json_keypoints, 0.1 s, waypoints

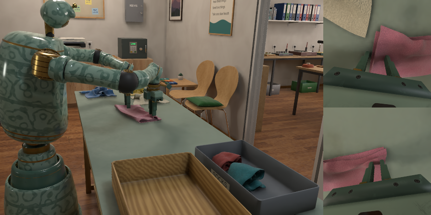R 565 -114 38, 0 2 -100, 26 -97 -2, 18. L 490 129 15, 1 -10 -99, 0 -99 10, 43. Base. Camera 148 -1454 469, 32 91 -28, 95 -32 2
{"right": {"points": [565.8, -116.4, 158.3, 560.6, -95.4, 38.8, 570.3, -132.1, 37.9]}, "left": {"points": [489.1, 141.3, 134.7, 489.9, 97.2, 18.6, 490.0, 160.3, 12.0]}, "base": [0.0, 0.0, 0.000]}

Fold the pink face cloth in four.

{"right": {"points": [559.2, -118.2, 148.3, 553.8, -97.2, 28.8, 563.2, -134.0, 27.9]}, "left": {"points": [489.2, 140.3, 129.8, 489.8, 97.3, 13.4, 490.0, 160.6, 7.4]}, "base": [0.0, 0.2, 0.000]}
